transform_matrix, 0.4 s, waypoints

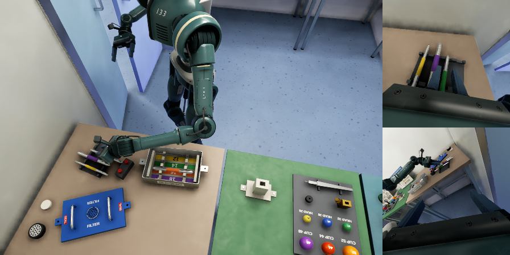R 281 -185 993, 49 79 -36, 69 -61 -39, 110. L 549 248 913, 51 -58 -64, -78 -63 -4, 25. Base. Camera 416 882 1840, -24 -50 -83, -88 47 -3
right matrix: 0.533 0.691 0.489 0.281 0.059 -0.607 0.792 -0.185 0.844 -0.393 -0.364 0.993; gripper: 0.110
left matrix: 0.377 -0.775 0.507 0.549 -0.518 -0.630 -0.578 0.248 0.768 -0.045 -0.639 0.913; gripper: 0.025
base: 0.000 0.000 0.000

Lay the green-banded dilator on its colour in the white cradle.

left matrix: 0.374 -0.775 0.510 0.549 -0.524 -0.630 -0.573 0.249 0.765 -0.053 -0.642 0.872
